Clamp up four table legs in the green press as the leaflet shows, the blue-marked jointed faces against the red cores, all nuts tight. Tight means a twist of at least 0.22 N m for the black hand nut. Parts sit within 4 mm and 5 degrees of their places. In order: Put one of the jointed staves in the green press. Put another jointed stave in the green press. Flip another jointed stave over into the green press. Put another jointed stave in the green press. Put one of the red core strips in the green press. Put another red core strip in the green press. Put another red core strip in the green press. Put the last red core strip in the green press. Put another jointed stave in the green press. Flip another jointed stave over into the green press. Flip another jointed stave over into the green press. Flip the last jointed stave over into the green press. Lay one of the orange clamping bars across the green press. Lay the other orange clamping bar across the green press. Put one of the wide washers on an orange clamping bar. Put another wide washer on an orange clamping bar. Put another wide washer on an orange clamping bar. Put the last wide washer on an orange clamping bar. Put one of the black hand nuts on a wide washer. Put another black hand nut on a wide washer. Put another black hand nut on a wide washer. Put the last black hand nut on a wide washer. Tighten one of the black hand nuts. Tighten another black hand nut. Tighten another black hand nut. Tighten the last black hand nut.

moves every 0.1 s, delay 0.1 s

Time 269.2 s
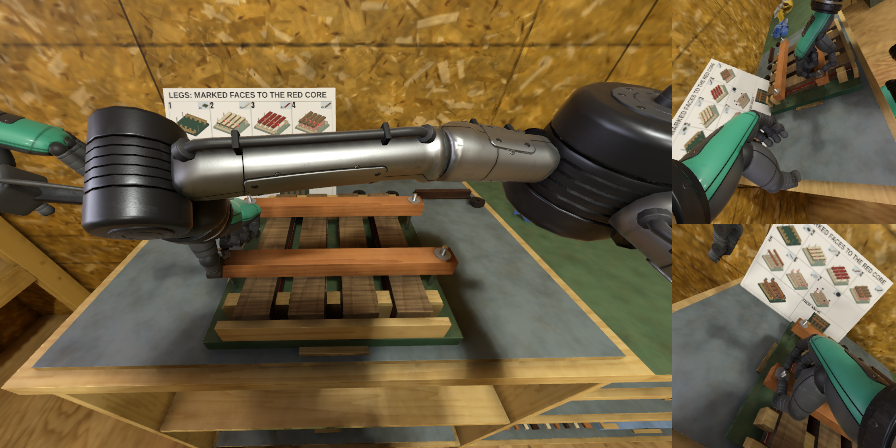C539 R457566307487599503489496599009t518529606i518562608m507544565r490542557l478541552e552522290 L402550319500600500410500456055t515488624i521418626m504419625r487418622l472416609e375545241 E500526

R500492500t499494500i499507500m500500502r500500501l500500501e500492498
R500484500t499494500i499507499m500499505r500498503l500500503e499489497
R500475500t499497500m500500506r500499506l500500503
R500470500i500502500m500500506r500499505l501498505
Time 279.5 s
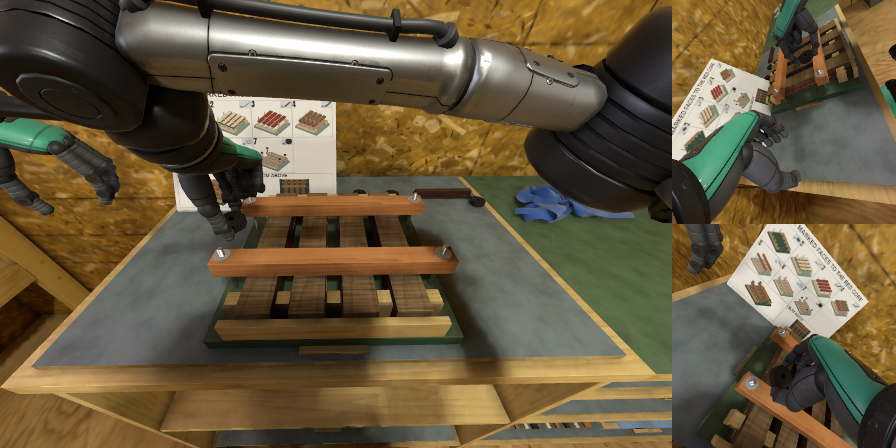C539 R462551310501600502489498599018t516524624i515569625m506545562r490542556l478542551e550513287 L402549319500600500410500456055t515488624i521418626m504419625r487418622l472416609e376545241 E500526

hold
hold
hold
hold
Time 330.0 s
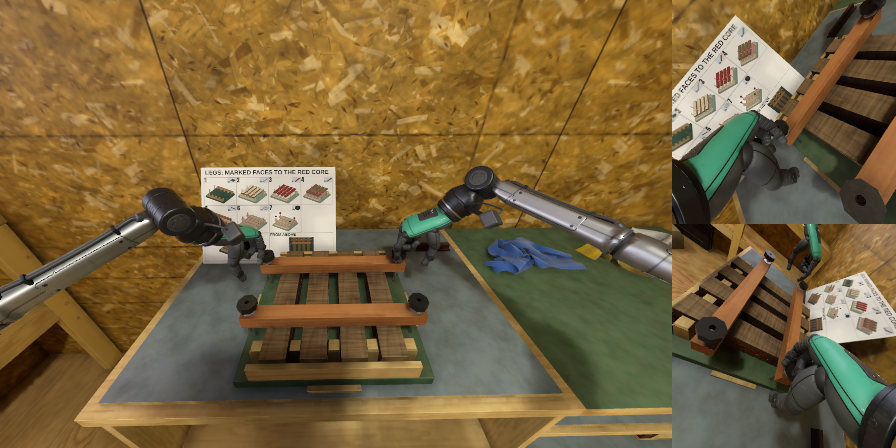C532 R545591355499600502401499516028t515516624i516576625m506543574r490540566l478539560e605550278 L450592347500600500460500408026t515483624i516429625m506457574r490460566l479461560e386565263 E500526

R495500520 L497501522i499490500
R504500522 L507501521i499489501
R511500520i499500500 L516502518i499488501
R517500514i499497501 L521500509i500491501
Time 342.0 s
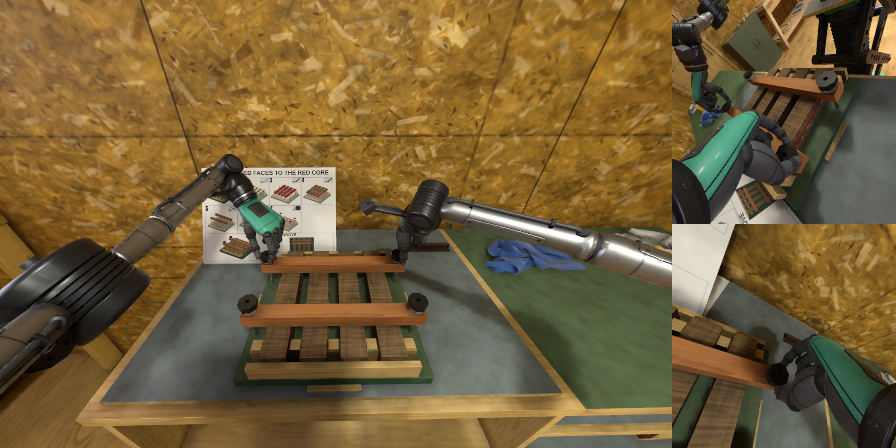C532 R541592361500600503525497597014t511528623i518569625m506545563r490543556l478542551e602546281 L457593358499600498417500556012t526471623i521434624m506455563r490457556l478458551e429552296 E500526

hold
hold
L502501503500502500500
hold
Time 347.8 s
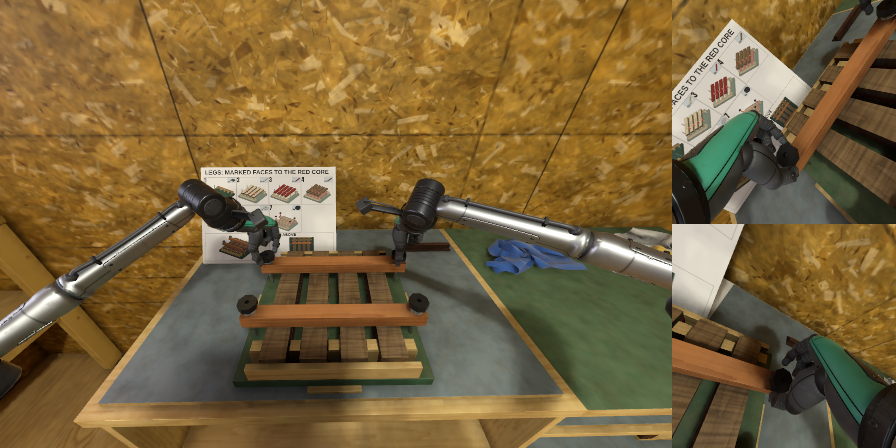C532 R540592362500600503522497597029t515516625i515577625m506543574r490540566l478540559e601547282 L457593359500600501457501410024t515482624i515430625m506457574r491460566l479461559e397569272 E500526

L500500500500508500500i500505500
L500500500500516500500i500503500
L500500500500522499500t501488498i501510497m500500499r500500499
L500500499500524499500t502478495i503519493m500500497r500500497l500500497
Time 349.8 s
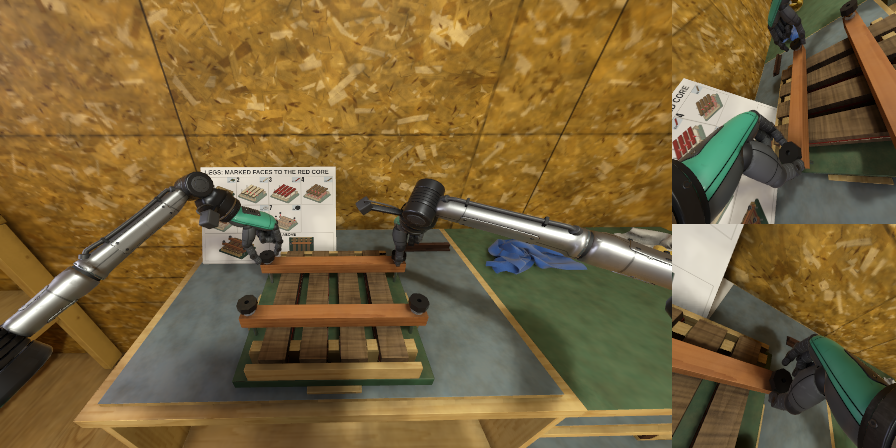C532 R540592362500600503522497597029t515516625i515577625m506543574r490540566l478540559e601546281 L457594359501600501410502456019t527478624i515433626m507456564r490458557l478459551e401568277 E500526

Lt499502500i500499500
Lt498504500i500496500m500500501r500501500l500500501
Lt494507500i501490499m500500505r500502503l501500503
Lt492504500i501492499m500500506r500503504l501501503
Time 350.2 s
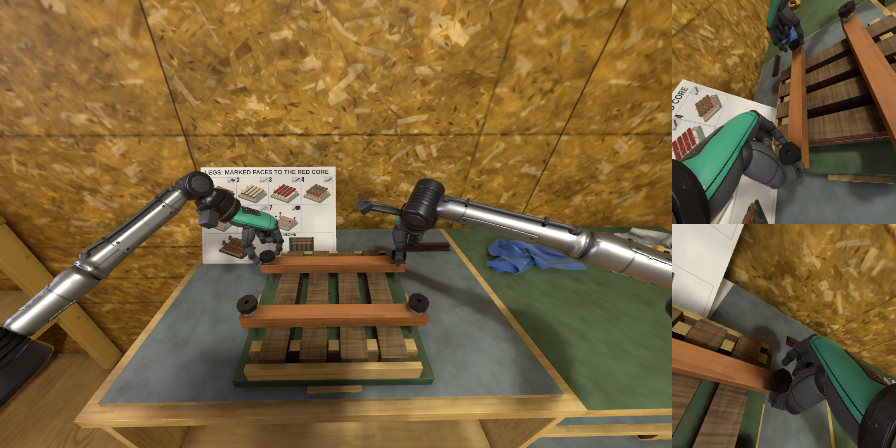C532 R540592362500600503522497597029t515516625i515577625m506543574r490540566l478540559e601546281 L457594359501600501410501457024t525482624i514429626m507457565r490458557l478459552e402568277 E500526

Lt492501501m499500506r500501506l501501505
R500499500 Lt495499500i500499500m499500505
R500491500 L500493500t497499500r500499503l500500503
R500482499500499500500 L500485499m500499502r500500502l500500502
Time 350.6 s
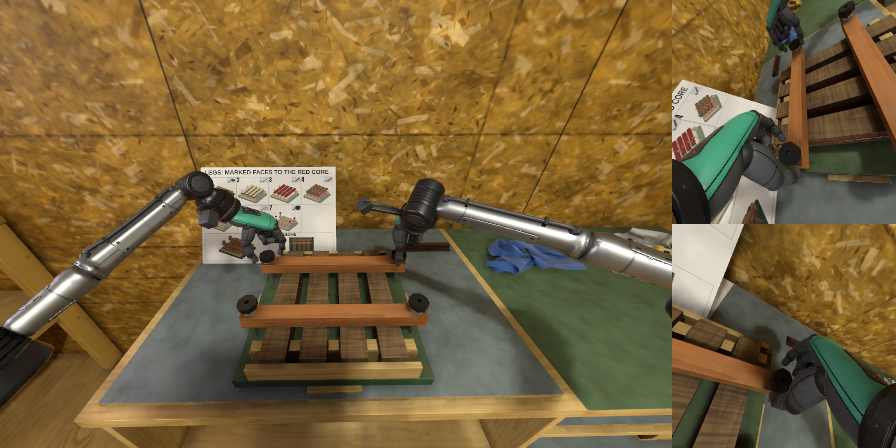C532 R540591362500600503522497597029t515516625i515577625m506543574r490540566l478540559e601546282 L457593359501600501410501457030t516484624i515422625m506457573r490460564l479461557e402568278 E500526

R500479492500494500500 L500480489500499500500r500500502l500500502
R500483484500487500500 L501481476500497500500m500500501
R500489479500482500500 L501486463500495501500
R501494477500481500500 L501492455499494501500
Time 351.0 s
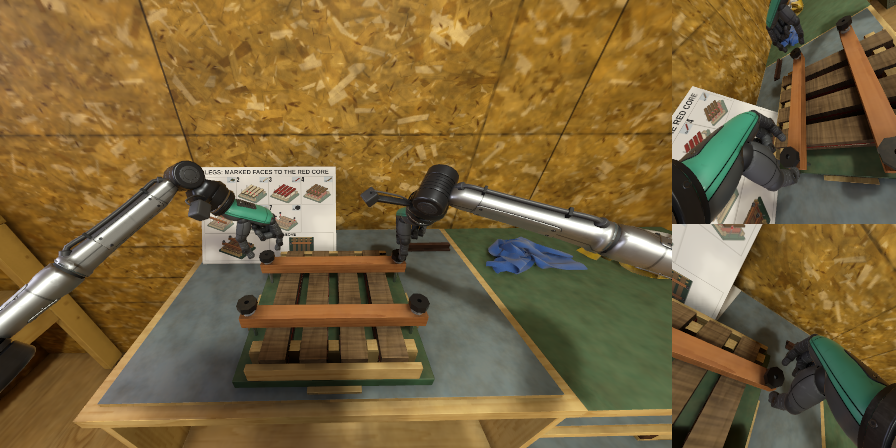C532 R540585358500600503510497599029t515516625i515577625m506543574r490540566l478540559e603544279 L457586353501600501411502455030t516484624i515422625m506456574r490460566l478461559e399567276 E500526

R501498477499480500500 L501497451499493500500
R500499478499480500500 L501499450499493500500
R500499478499480500500 L501499451499494501500e474490467
R500499477499480501500 L501499454498494501500
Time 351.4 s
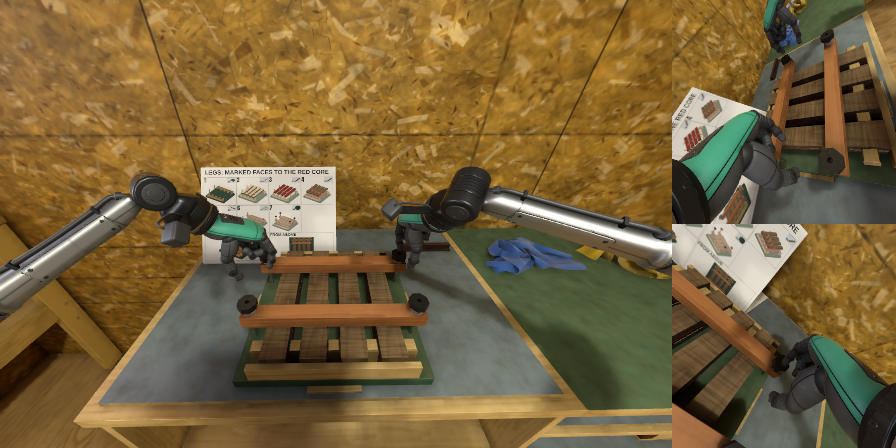C532 R540584349500600503482497598029t515516625i515577625m506543574r490540566l478540559e611545272 L457585334500600502416501446030t516484624i515422625m506457574r490460566l478461559e388567263 E500526

R501499477499480501500 L501502464498495500500
R501499478499481500500 L501506476
R500498479500481500500 L500505489
R500499479499480500500
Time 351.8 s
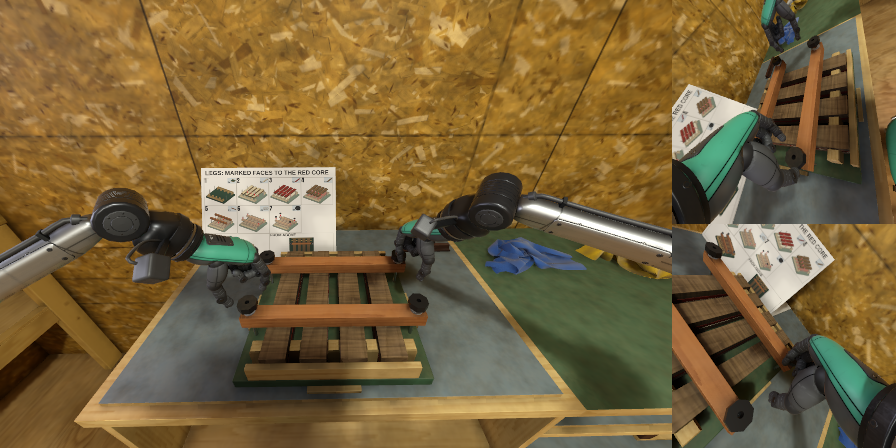C532 R540583340500600503456498590029t515516625i515577625m506543574r490540566l478540559e616545265 L458586321499600501419500442030t516484624i515422625m506457574r490460566l478461559e380563253 E500526

R500499478499480500500e510497484
R501499477499480501500e509496484
R501498477499480501500
R501498478499481500500
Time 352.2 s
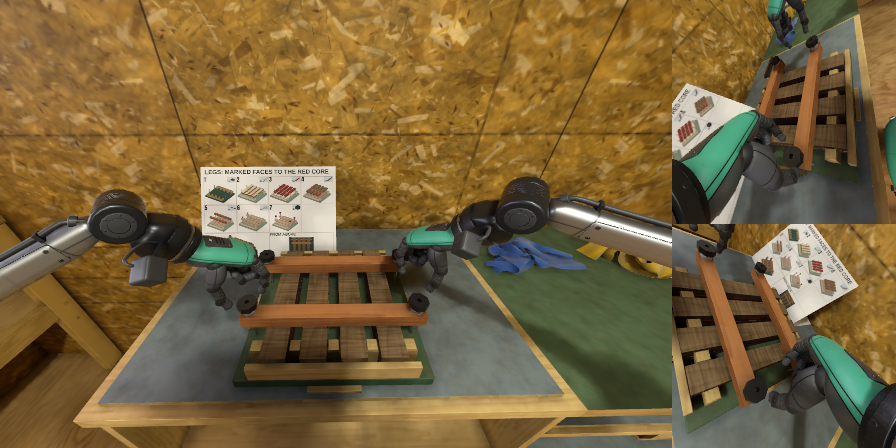C532 R540583330500600502433498574029t515516625i515577625m506543574r490540566l478540559e621544258 L458586320499600500419499442030t516484624i515422625m506457574r490460566l478461559e380562252 E500526

R500502481499484500500
R500506486499487500500 L500500500500499500500
R500506492500492500500
R500503497500497500500 L500500500
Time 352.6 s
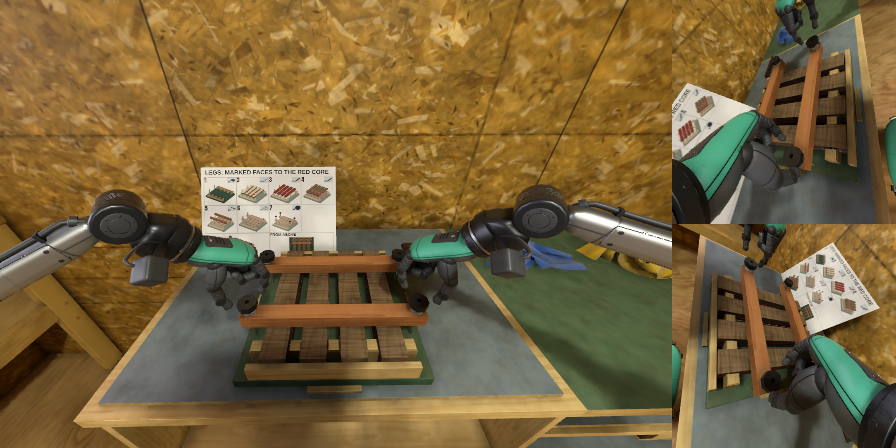C532 R540584323500600502418499557029t515516625i515577625m506543574r490540566l478540559e623544253 L458586320499600500419499441030t516484624i515422625m506457574r490460566l478461559e380562252 E500526

hold
hold
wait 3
R500498499
R499498499
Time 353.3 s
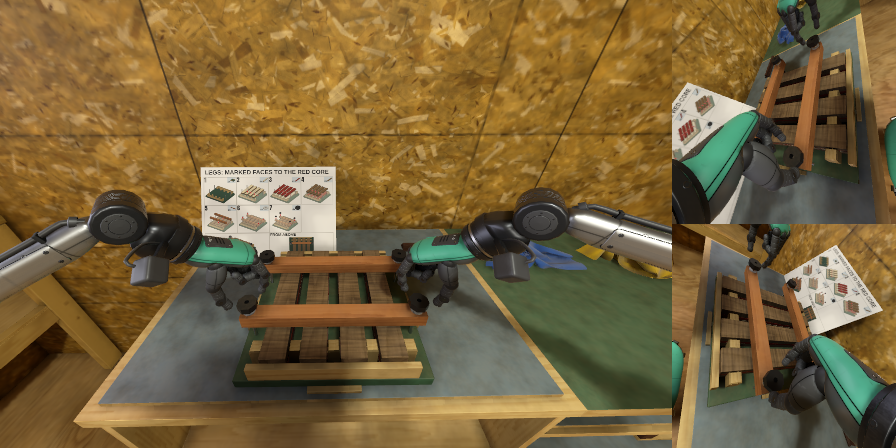C532 R540585323500600502418499557029t515516625i515577625m506543574r490540566l478540559e623545253 L458586320499600500419499441030t516484624i515422625m506457574r490460566l478461559e380562252 E500526

hold
hold
hold
R501507500
R501513500
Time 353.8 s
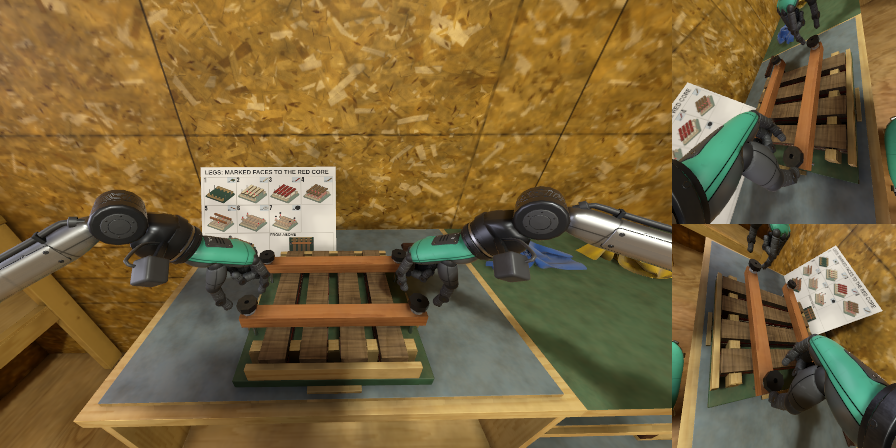C532 R540584323500600502418499557029t515516625i515577625m506543574r490540566l478540559e623544253 L458586320499600500419499441030t516484624i515422625m506457574r490460566l478461559e380562252 E500526

R501517500
R501515500 L500501500
R505510497 L500506500500501500500
R510503495 L499512501
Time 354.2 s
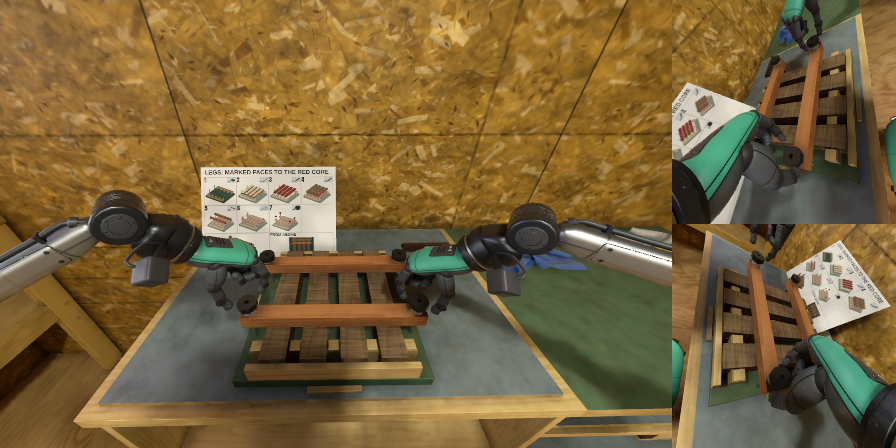C532 R541591323500600502418499557029t515516625i515577625m506543574r490540566l478540559e623546253 L458586320499600500419500441030t516484624i515422625m506457574r490460566l478461559e380562252 E500526

R514500499500499500500 L499515501
R517499505500497500500 L498515500
R520500505500497500500i500495500 L495510497
R521500500500497500500i500493500 L492504493
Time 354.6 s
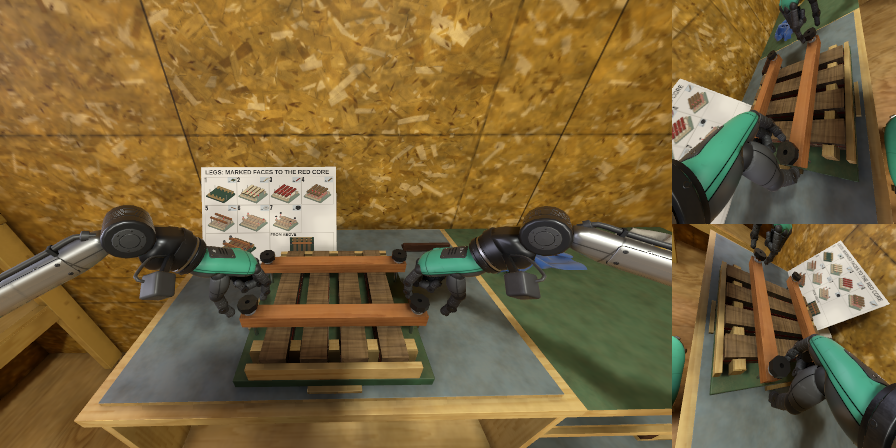C532 R546591323500600502417499555032t515516625i515583625m506543574r490540566l478540559e624546249 L457592321499600500419499442030t516484624i515422625m506457574r490460566l478461559e380563250 E500526

R519500491499497500500i500491500 L496499486
R515500485499497500500i501490500 L500499480i500502500
R506500481500496500500i502491500 L498499478
R497499480500496500500i502493500 L492499480i501507500
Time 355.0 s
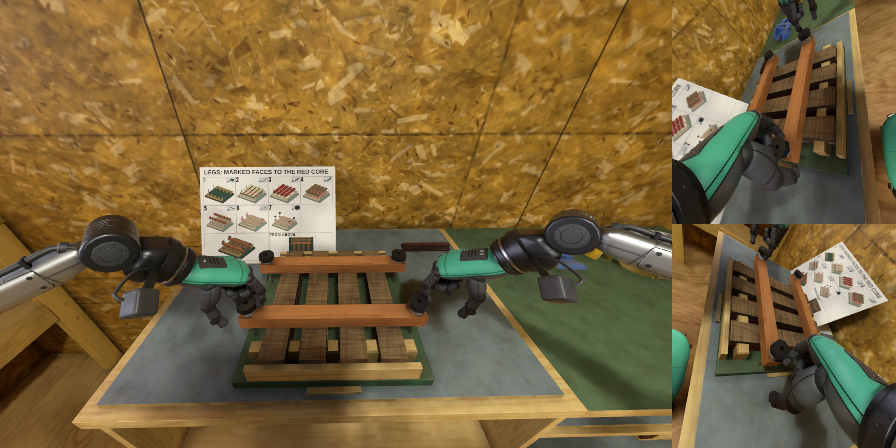C532 R553591320500600502415499553028t515516625i514577625m506543574r490540566l478540559e626545243 L455593315499600500419500442032t516484624i515417625m506457574r490460566l478461559e376560244 E500526

R488499482499496500500i502497500 L485499485i500508500
R483500486499496500500i501501500 L480500492i500509500
R481501494500496499500i500503500 L480500503
R482501501500497499500i500505501 L484500511i500502500
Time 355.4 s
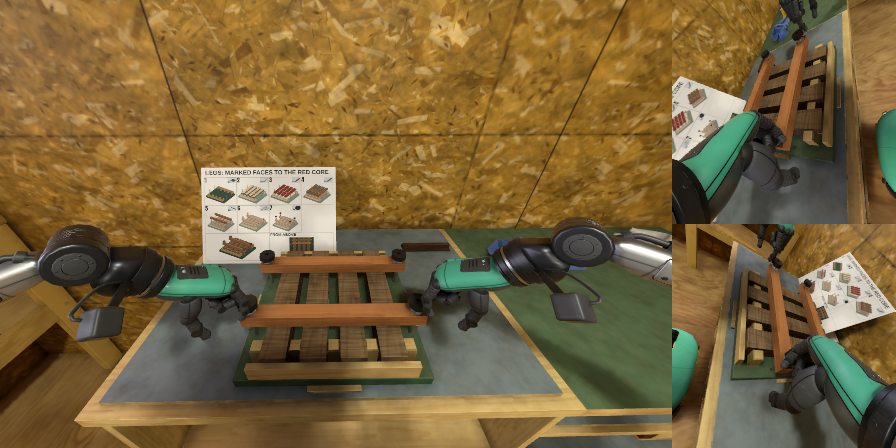C532 R549591314499600502412499548025t515517625i516571625m506543574r490540566l478540559e627545241 L450593310499600500419500442028t516484624i515426625m506457574r490460566l478461559e373551237 E500526

R483501509500497500500i500505501 L489500517i499499500
R486500515500497500500i499504500 L494501521i499496500
R494500519500497500500 L501501522i498493500
R502500521500497500500i498505500e495499514 L508502520i498490501
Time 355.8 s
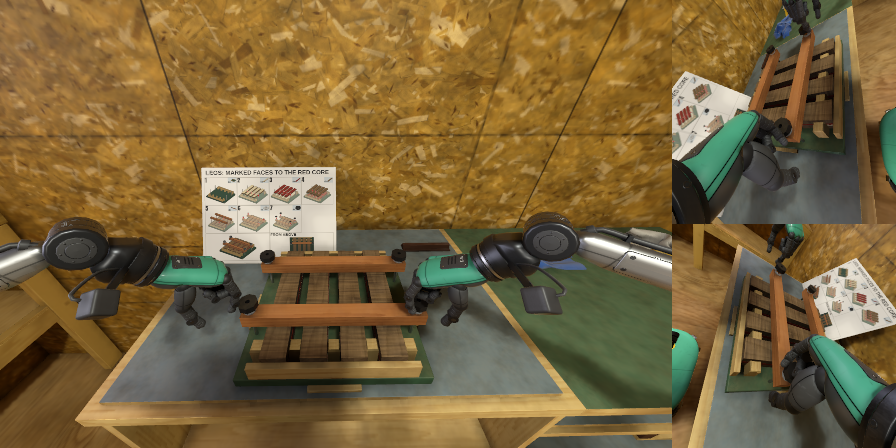C532 R542591318500600502410499544027t515517625i516574626m506543574r490540566l478540559e625546249 L446592317500600500419500442025t516484624i516432625m506457574r490460566l478461559e373552238 E500526

R510500520500497501500 L517502515i498488501
R516499517500497501500 L522501508i499487501
R521500510500497500500i499498499 L523500498i500490500
R522500502500497500500i500496499 L519499489
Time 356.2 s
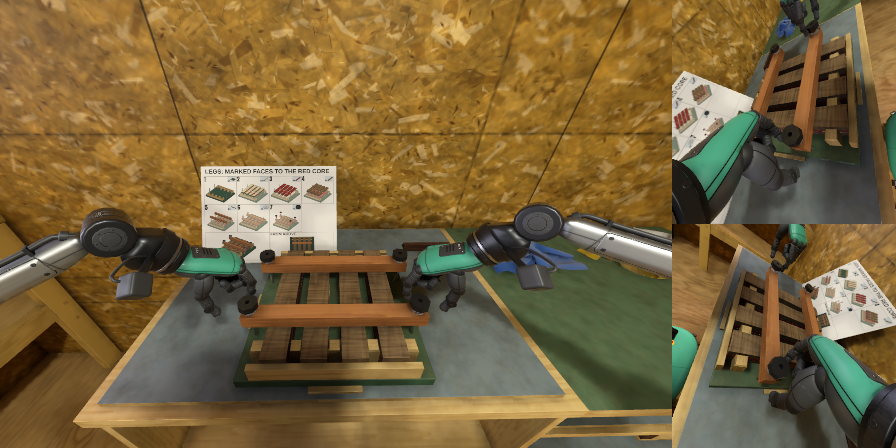C532 R546591324499600501408499539031t515517625i514582626m506543574r490540566l478540559e623546252 L451592321500600500419500442031t515484624i514420625m506457574r490460566l478461559e377560245 E500526

R520499493500497500500i501495500 L512499482i501500500
R516499488500497500500i501494500 L506499479i501504500
R509499483500497500500i502492500 L499499479i501506500
R500500479500496500500i502493500 L492500481i501507500
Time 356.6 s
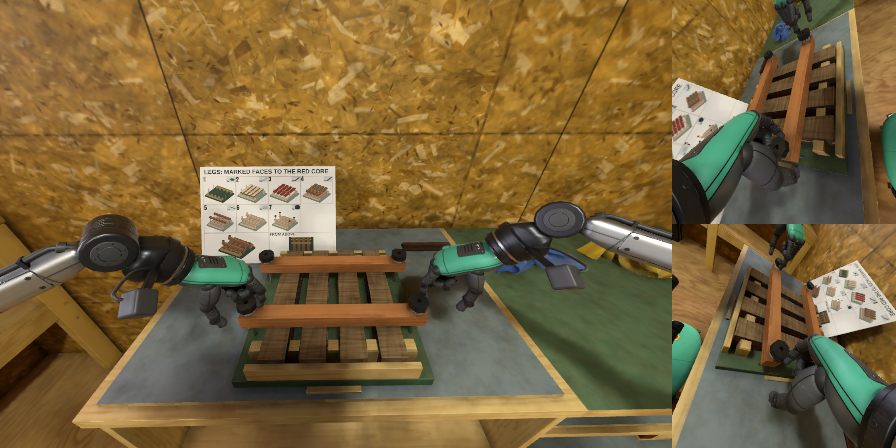C532 R554591322499600502407499536029t515516625i514577625m506543574r490540566l478540559e625545246 L455592314499600500419499442033t515484624i515416625m506457574r490460566l478461559e376558243 E500526

R492500479500496500500i502497500 L485500486i501509500
R486500483500496499500i502501500 L480500492i500509500
R482500490499496499500i501503501 L480500502
R480501497499496500500i501505501 L483500511i500499500
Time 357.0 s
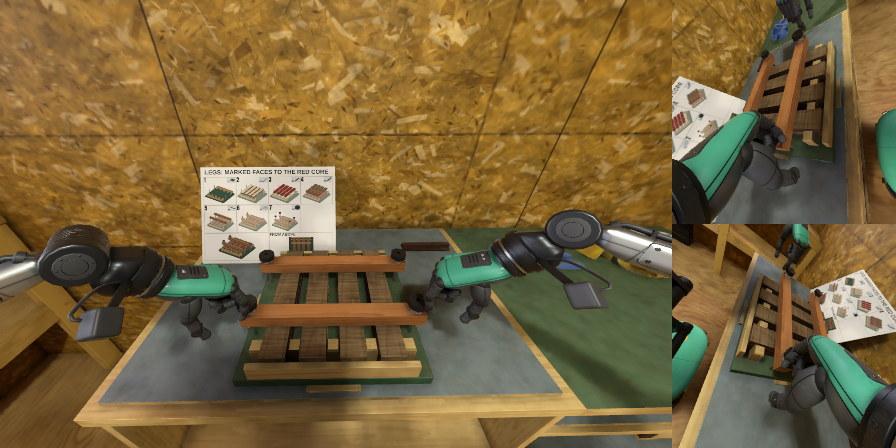C532 R550591316500600502405499532025t515516625i516571624m506543574r490540566l478540559e626545245 L449592310499600500419500442028t515484624i515425625m506457574r490460566l478461559e373551237 E500526

R481501505500497500500i500505501 L488500518500499500500
R484501511500497500500i499504500 L494501521i499496500
R491500517500497500500i499504500 L502501522i498493500
R498500520500497500500i499502500 L509501520i498490501
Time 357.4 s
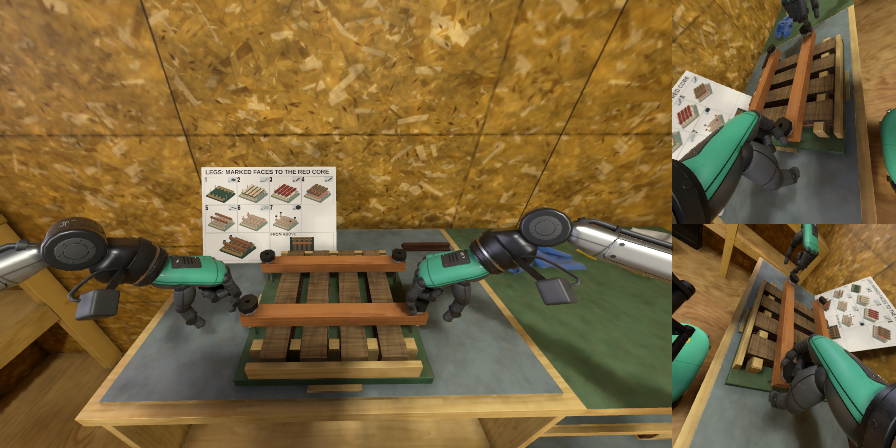C532 R543591318500600502404499527028t515517625i516577626m506543574r490540566l478540559e624547251 L445592317500600501419500441025t515484624i516431625m506457574r490460566l478461559e373552238 E500526

R507500521500497500500i499502500 L517501514i498487501
R513500518500497500500i498500500 L522501507i499487501e510515520
R518500512500497500500 L522500498i500490500
R520500506500497501500i499495500 L519499490i501496500
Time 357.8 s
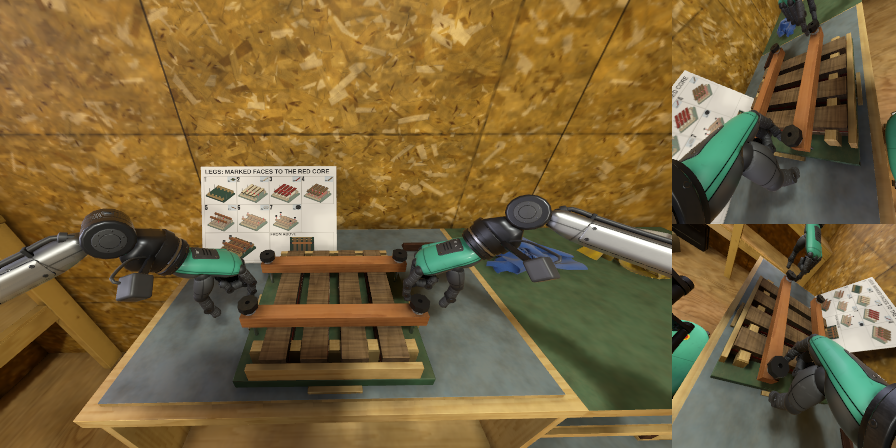C532 R546591325500600501403500523031t515516625i515583626m506543574r490540566l478540559e621548256 L451593321500600500419500441031t515484624i513419626m506457574r490460566l478461559e377560245 E500526

R521500498500497500500i500493499 L513500483i501501500
R519499491501497500500i501492499 L507500480i501505500
R512500485500497500500i502491499 L499499480i501507500
R504500480500497500500i502493500 L492499481i501508500
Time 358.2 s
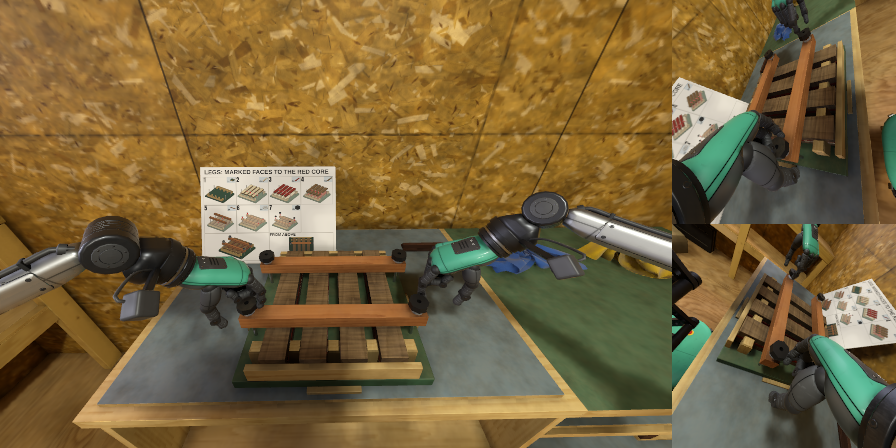C532 R554591324499600502402499519028t515516625i514576625m506543574r490540566l478540559e623547251 L455593314499600500419500441033t515484624i515416626m506457574r490460566l478461559e376558243 E500526

R496500478i502497500 L485499486i501509500
R489500479 L480500492i500509499
R483500485499499499500i501504501 L480500502i499505499
R480501492i500506501 L483500510i499500500
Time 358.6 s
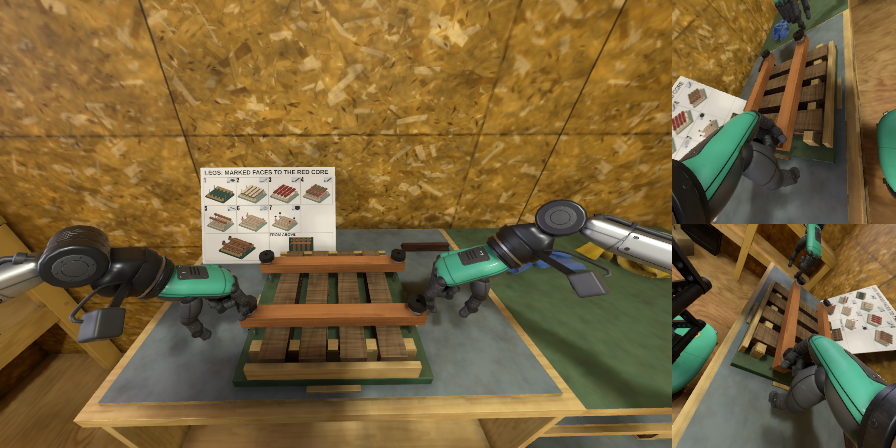C532 R551591318499600502402499517026t515516625i516571624m506543574r490540566l478540559e624547249 L450593310499600501419500441028t515484624i516426625m506457574r490460566l478461559e373551237 E500526

R481501502i500504501e495499513 L488500517
R483501509i499506501e493498517 L494501520i499496501
R489500515 L502501522i499493501
R495500518i498504500 L509501520i499490501
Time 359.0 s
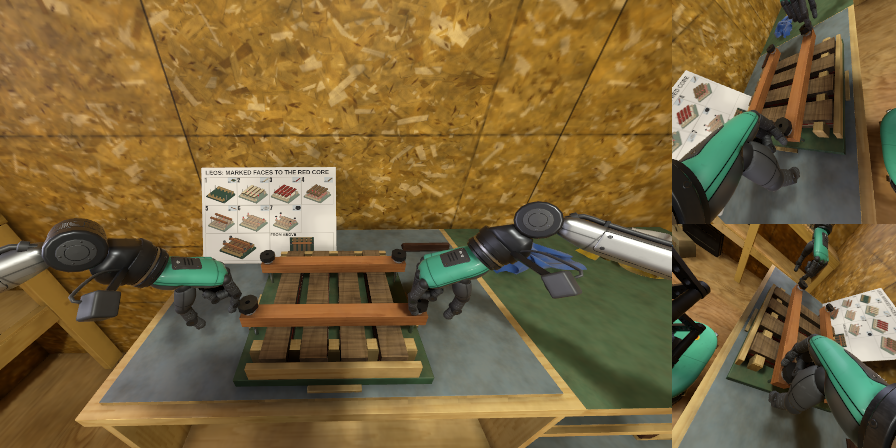C532 R544591319500600501401500516028t515517625i516576626m506543574r490540566l478540559e623547253 L445592317500600501419500441025t515484624i516431625m506457574r490460566l478461559e373552238 E500526

R500500514 L517501515i499488501
L522501508i499487500
Ri500499500 L523500498i500489500
Ri500498500 L519499488
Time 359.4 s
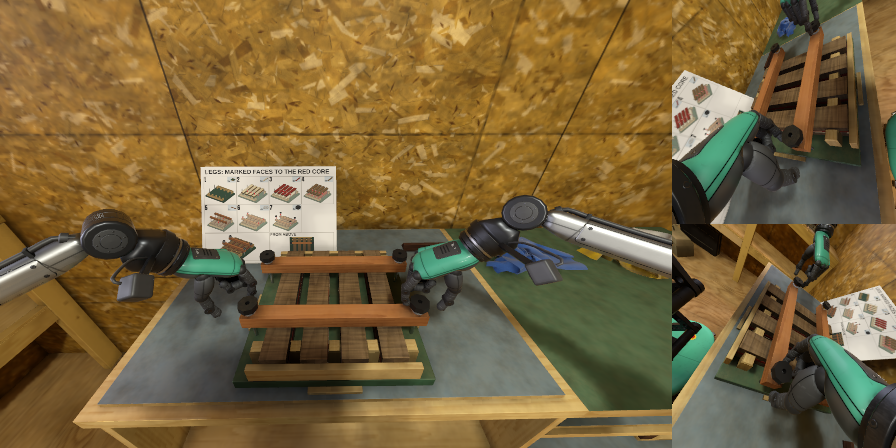C532 R543591322500600501401500517030t515517625i514581626m506543574r490540566l478540559e621547256 L451593321500600500419500441031t515484624i514420625m506457574r490460566l478461559e377560245 E500526

Ri500496500 L512499482i501500500
Ri500494499 L505500481i500505500
Ri501493499 L499500481i500507500
L493500482i501508500
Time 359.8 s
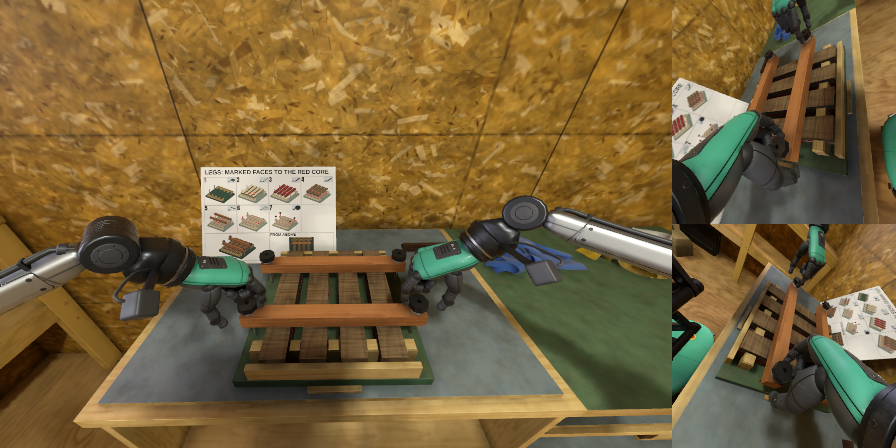C532 R543591322500600501401500517031t515516625i514581625m506543574r490540566l478540559e621547257 L455593315499600501419500441033t515484624i514416625m506457574r490460566l478461559e377560245 E500526

Ri502493500 L486500486i501510500
L481500492i500510500
Ri502491500 L480500501i500508499
Ri501491499 L483499510i499505499
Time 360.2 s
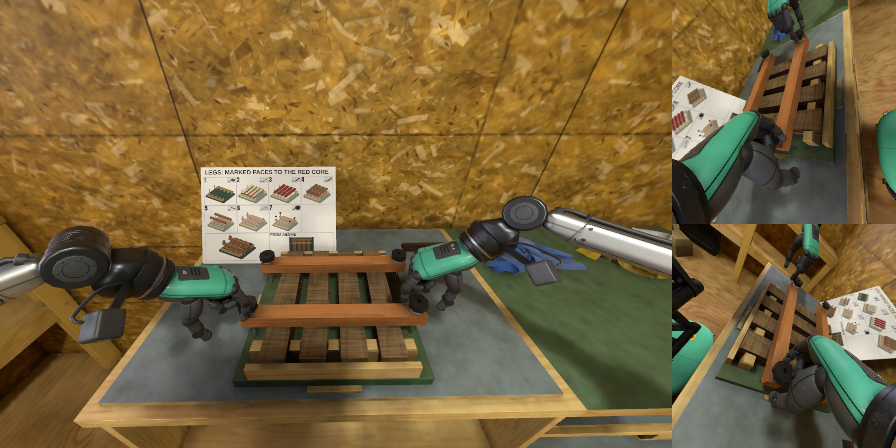C532 R543591323500600502401499517031t515516625i515581626m506543574r490540566l478540559e621547257 L450593310499600500419500441028t515484624i516425626m506457574r490460566l478461559e373551237 E500526

R501500500i501491499 L489500517i499501500
Ri501491499 L494500520i499498500
Ri501491499 L501500520i499495501
Ri501490499 L508500519i499492501
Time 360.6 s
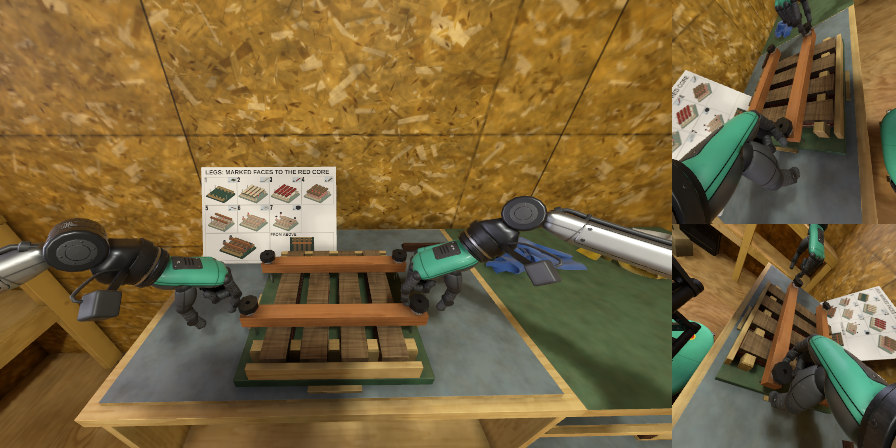C532 R543591323500600502401500517030t515516625i515579625m506543574r490540566l478540559e621547257 L446593317500600500419500441025t515484624i516432624m506457574r490460566l478461559e374555239 E500526

L516500514i498489501
L522500507i499488501
L522500498i499489501
Ri501491499 L520500490i501493500
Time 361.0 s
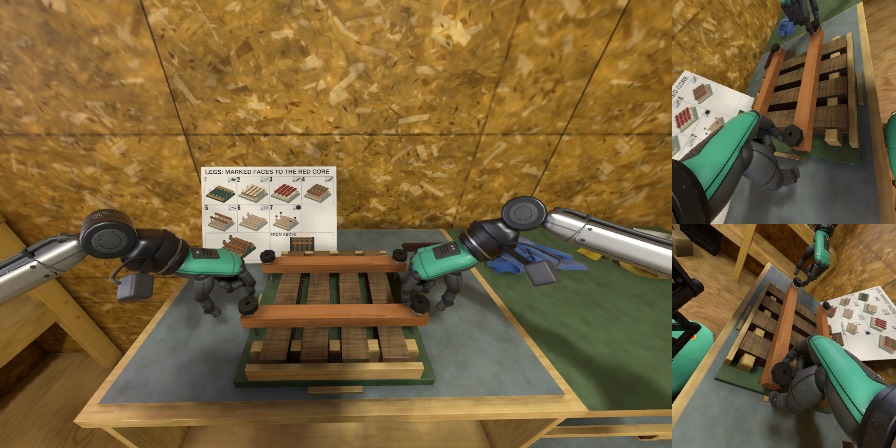C532 R543591322500600501401500517029t515516625i515578625m506543574r490540566l478540559e621547256 L451593321500600500419500441030t515484624i514422625m506457574r490460566l478461559e378561245 E500526

L512499490
Li502501500
Li501504500
Ri501489499 Li501505500
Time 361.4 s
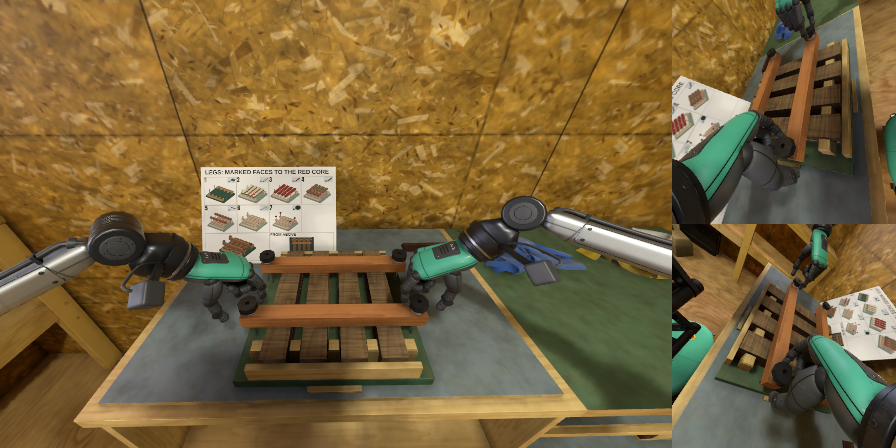C532 R543591323500600502401499517030t515516625i515579625m506543574r490540566l478540559e621547257 L455593319499600500419500441032t515484624i515417625m506457574r490460566l478461559e378562247 E500526

Li500506500
Li500506500
R503499500 Li500507500
R507500507i501488498
R513500513 Li501508500
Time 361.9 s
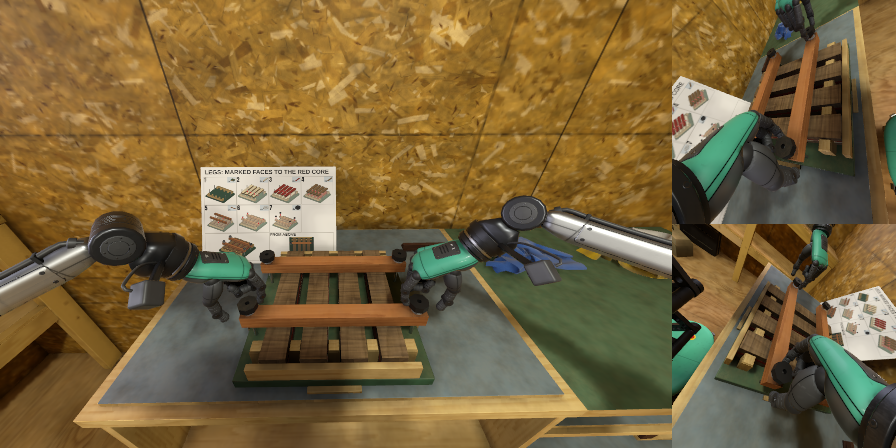C532 R543591323500600501401499517030t515516625i515579626m506543574r490540566l478540559e621547257 L455593319500600500419500441031t515484624i515419626m506457574r490460566l478461559e378562247 E500526

R519500513i501487498
R522500507i502485498 L501500498i501510499
R522500497 L502499491
R518499489 L502499482i501509499
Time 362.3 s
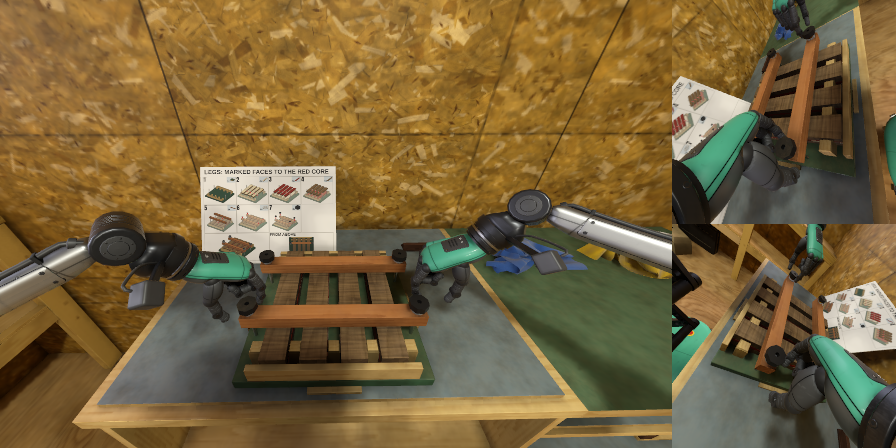C532 R550591327500600501401500517026t515516625i515571624m506543574r490540566l478540559e621547256 L455593318500600500419500441031t515484624i515421626m506457574r490460566l478461559e378562246 E500526

R511498483i501497500 L497499478i501509499
R503498481i499507502 L491499480i501510499
R495499481i498510502 L484500486i500510499
R490500484i499509501 L480500493
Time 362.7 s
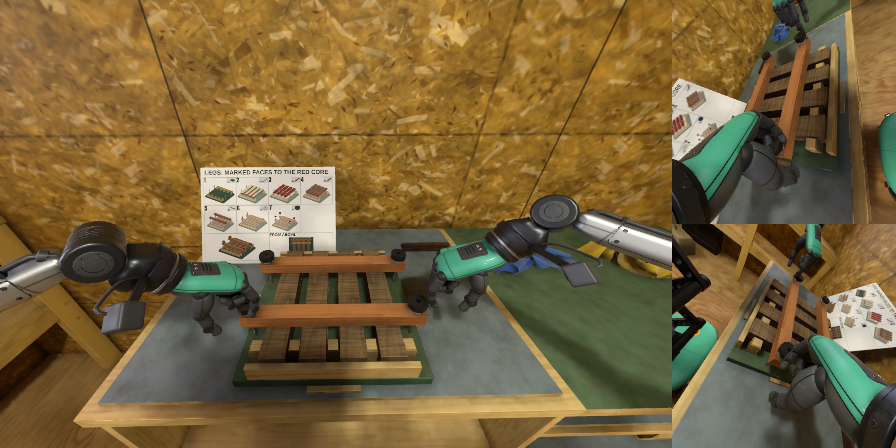C532 R554591321500600502401500517025t515517625i516571625m506543574r490540566l478540559e623547251 L454592312499600501419500441028t515484624i516427625m506457574r490460566l478461559e375557241 E500526

R485501488499500500500 L481500502i499498500
R481501493i499508500 L484500510i499494501
R479501502i499509500 L489500516i499494501
R481500509i499509501 L494500520i500494501
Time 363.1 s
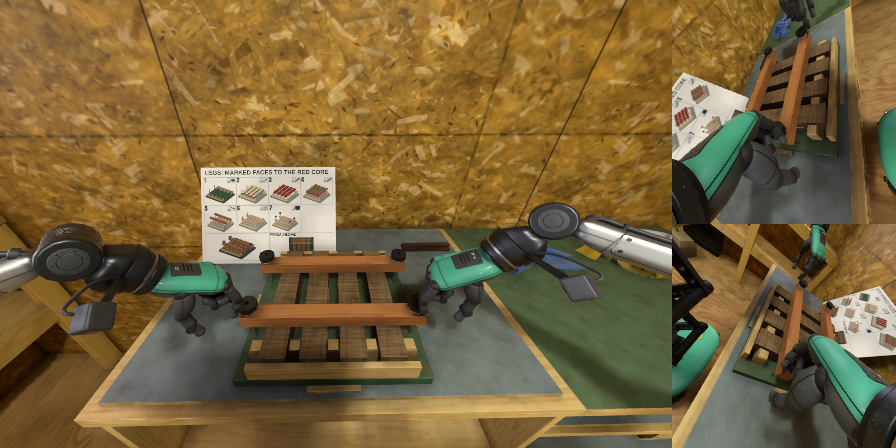C532 R548591317500600501401500517027t515517625i516573625m506543574r490540566l478540559e624547250 L446592313499600500419500441027t515484624i516428625m506457574r490460566l478461559e372550236 E500526

R488500517i499507500 L501501522i499493500
R495500521i499505500 L509501520i499490500
R504500522 L517501515i499489500
R511500519i499499500 L522501507i499488501
